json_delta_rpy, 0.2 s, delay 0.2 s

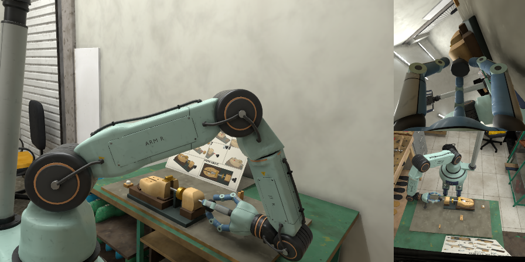R 364 -89 84, -1 100 0, -88 -1 -47, 43, tips 0 -30 147, 25 15 147, -25 15 146. Base. Camera -269 -555 465, 75 64 -20, 66 -75 5

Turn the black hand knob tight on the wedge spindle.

{"arm": {"position": {"x": -0.4, "y": -0.9, "z": -2.0}, "rotation": {"roll": 0.8, "pitch": -19.8, "yaw": -0.1}, "grip": 0.31}}
